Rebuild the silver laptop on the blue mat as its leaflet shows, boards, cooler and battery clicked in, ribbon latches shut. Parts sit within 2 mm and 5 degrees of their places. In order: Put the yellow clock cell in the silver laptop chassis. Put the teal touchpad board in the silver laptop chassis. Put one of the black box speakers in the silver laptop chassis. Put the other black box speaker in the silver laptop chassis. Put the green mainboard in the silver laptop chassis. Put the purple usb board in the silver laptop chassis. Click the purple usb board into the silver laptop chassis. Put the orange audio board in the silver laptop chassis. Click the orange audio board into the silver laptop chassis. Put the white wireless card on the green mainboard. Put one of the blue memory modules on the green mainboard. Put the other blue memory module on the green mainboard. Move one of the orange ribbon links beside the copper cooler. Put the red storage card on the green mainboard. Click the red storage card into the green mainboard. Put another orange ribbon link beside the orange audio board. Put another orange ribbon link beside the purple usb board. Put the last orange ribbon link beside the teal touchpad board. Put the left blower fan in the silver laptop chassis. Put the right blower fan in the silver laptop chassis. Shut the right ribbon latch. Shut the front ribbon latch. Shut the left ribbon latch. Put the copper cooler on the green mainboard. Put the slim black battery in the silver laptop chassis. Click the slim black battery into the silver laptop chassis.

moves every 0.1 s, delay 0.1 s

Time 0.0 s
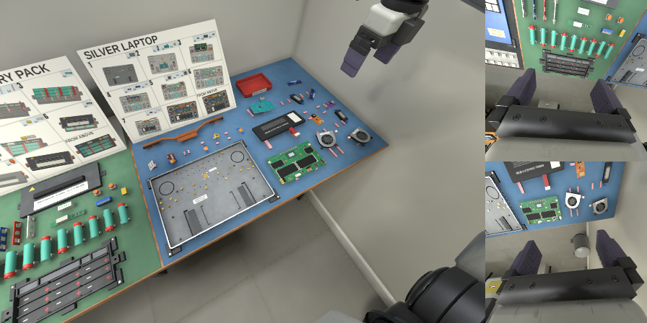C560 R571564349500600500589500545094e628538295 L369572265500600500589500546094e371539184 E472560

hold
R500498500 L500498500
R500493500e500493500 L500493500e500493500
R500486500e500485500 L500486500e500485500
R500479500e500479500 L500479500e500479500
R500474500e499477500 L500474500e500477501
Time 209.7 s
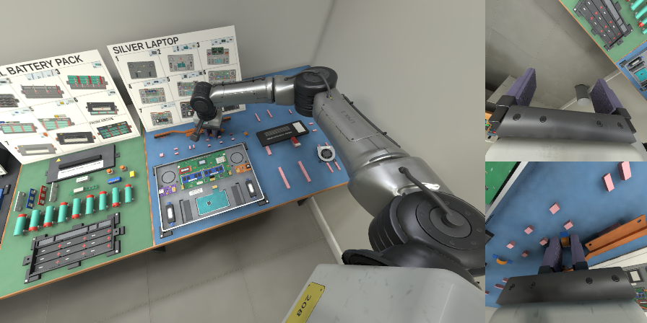C562 R470651362500600500401500516018e548586347 L366571219500600500568500573094e395539144 E452562

hold
R500499500500500500491
hold
R500500500
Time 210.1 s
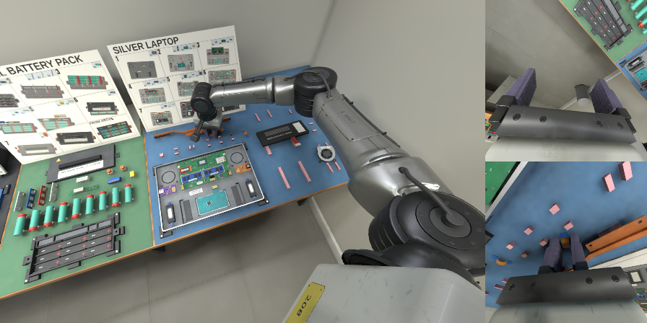C562 R470651362500600500401500516017e548586347 L366571219500600500568500573094e395539144 E452562

hold
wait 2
R500489500
R501477498500501500500
R505466491500507500500e510481505
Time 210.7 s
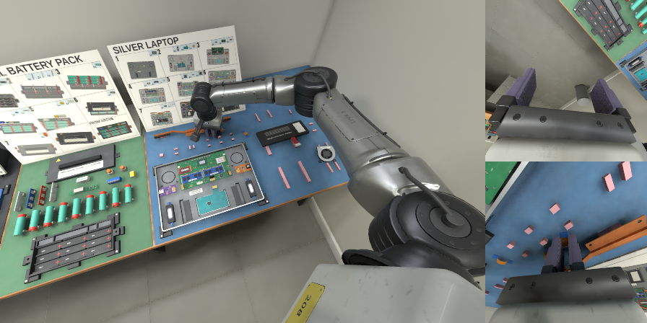C562 R470650362500600500401500516012e548586347 L366571219500600500568500573094e395539144 E452562

R512466480500515500500e518482505
R521475464500527500500
R528488450500536500500
R531498443500540499500
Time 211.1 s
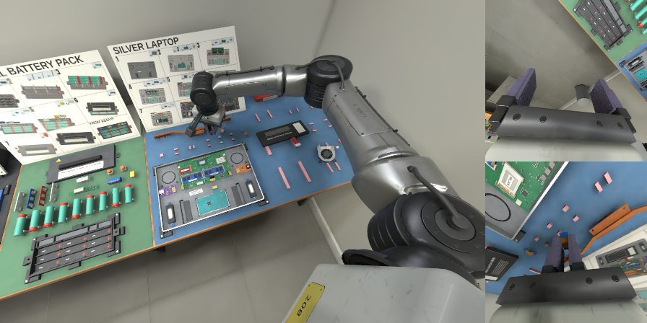C562 R474637354500600500407499536012e555580348 L366571219500600500568500573094e395539143 E452562

R531500443500541499500
R529502447499539500500e520503499
R527505452499536500500e516504499
R522509460499529499500
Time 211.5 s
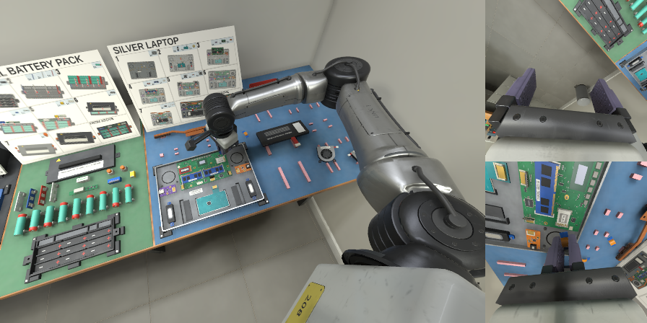C562 R486637332500600501440499580012e565581349 L366572219500600500568500573094e395539144 E452562

R517512470499522499500
R509515483499513500500
R504515493
R501510498
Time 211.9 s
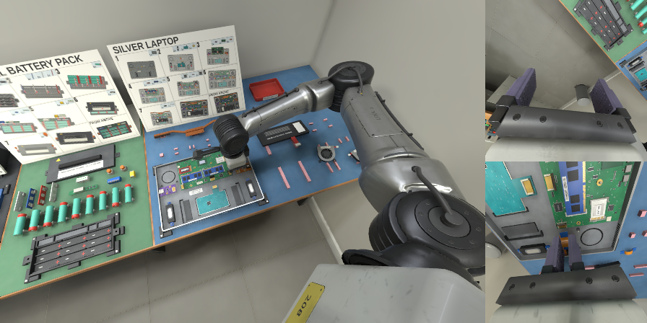C562 R493641319500600500469500595012e569584348 L366571219500600500568500573094e395539144 E452562

hold
hold
hold
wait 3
R500501500500501500500
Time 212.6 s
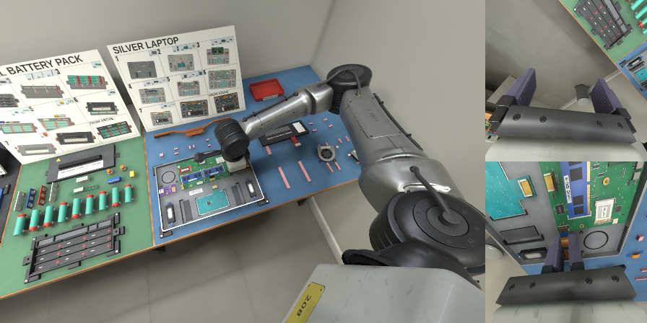C562 R493643319500600500470500595012e569585348 L366571219500600500568500573094e395539144 E452562

R501502500
R501503500
R500504500
R500504500
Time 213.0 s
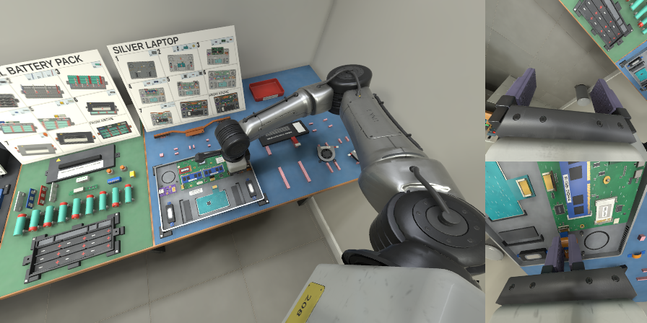C562 R493644319500600500471500596012e569585348 L366571219500600500568500573094e395539144 E452562

R500504500
R500503500
R500503500
hold
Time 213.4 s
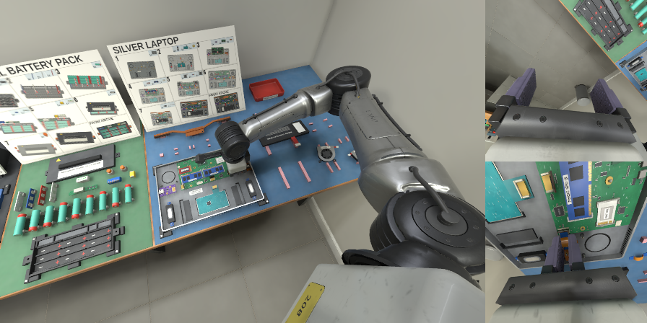C562 R493646319500600500471500596012e569586347 L366571219500600500568500573094e395539144 E452562

hold
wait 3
R500499500501500500500
R499499501
R499501500
